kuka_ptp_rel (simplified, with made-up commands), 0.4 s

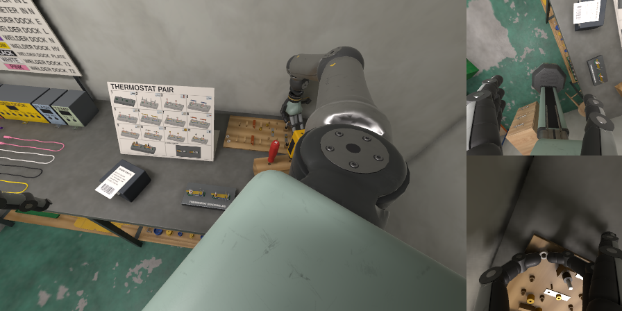R joints 84 78 -126 44 -59 27 -89, 320 -790 10, -2 1 -100, -89 46 2, 8, tips 0 -14 129, 23 93 137, 0 11 130, -23 92 138. L joints 148 28 -111 120 -71 48 -90, 398 102 402, 0 0 -100, 0 -100 0, 126, tips 0 76 145, 23 -74 147, 0 -74 147, -23 -74 147. Torso joints 765. Base. Head -52 52. Camera 100 -62 665, 38 -48 -79, -79 -62 0

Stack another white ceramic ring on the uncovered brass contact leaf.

R: PTP_REL {A1 1.89, A2 0.58, A3 0.15, A4 0.33, A5 -1.90, A6 -1.08, A7 -1.17}
R: GRIP(0.0)
R: SET_index({index_x 0.0, index_y 2.4, index_z -1.7})
R: SET_ring({ring_x 0.0, ring_y -2.4, ring_z 1.2})
